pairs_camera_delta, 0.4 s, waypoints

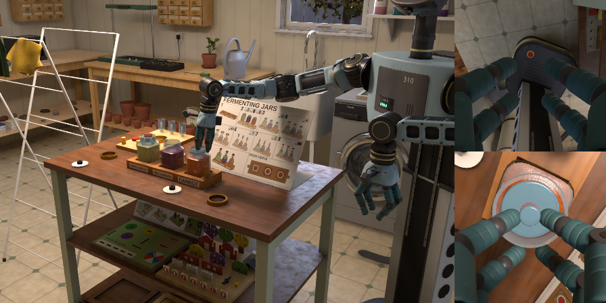R -86 -17 1643, -13 94 33, 17 -31 94, 14, tips 19 -15 131, 19 15 131, -19 12 130, -19 -12 130. L 379 150 1147, 0 94 34, -71 -24 66, 22, tips 18 19 131, 19 -19 131, -19 -18 131, -19 19 131. Base. Camera 678, 1 -94 -34

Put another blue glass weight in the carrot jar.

R: position x=+0 y=+9 z=+3 rotation rx=+0.0 ry=+0.0 rz=+0.1 grip=-14 thumb thumb_x=+0 thumb_y=+3 thumb_z=-1 index index_x=+0 index_y=-5 index_z=-2 middle middle_x=+0 middle_y=-2 middle_z=-1 ring ring_x=+0 ring_y=+2 ring_z=-1 | L: position x=+0 y=+0 z=+0 grip=+1 thumb thumb_x=+0 thumb_y=+0 thumb_z=+0 index index_x=+0 index_y=-1 index_z=+0 middle middle_x=+0 middle_y=+0 middle_z=+0 ring ring_x=+0 ring_y=+0 ring_z=+0 | base forward=+0 left=+0 turn_left=+0.0
